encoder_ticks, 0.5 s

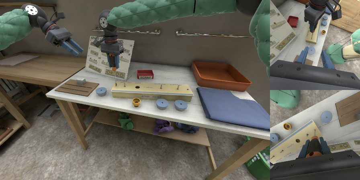R joints 122 9 -109 92 121 -78 94, 713 171 191, 0 -1 -100, 35 94 -1, 33. L joints 92 70 -69 106 131 -82 -48, 687 341 272, 0 -71 -71, -100 -1 0, 44. Torso joints 444. Base. Camera 149 12 439, 81 6 -59, 8 -100 0
3437,2156,812,3093,3428,1159,3123,33,3097,2842,1265,3255,3543,1118,1506,44,444,0,0,2048

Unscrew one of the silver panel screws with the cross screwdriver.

3487,2137,744,3097,3489,1213,3535,0,3097,2841,1265,3254,3542,1118,1507,44,444,0,0,2048
